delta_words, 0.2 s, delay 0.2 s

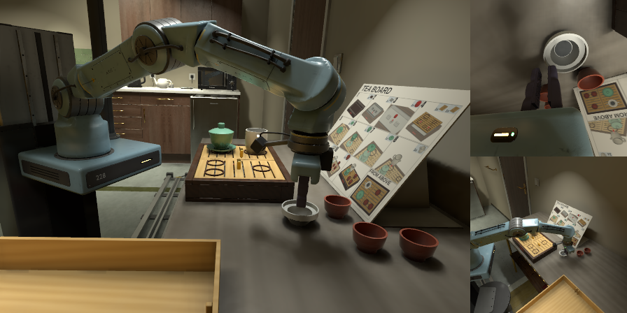R 130 211 473, -1 100 0, 26 1 97, 12. Base. Camera 1098, 1 28 96, 100 -3 0

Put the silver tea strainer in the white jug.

R left 1 down 16 near 1 B500500500
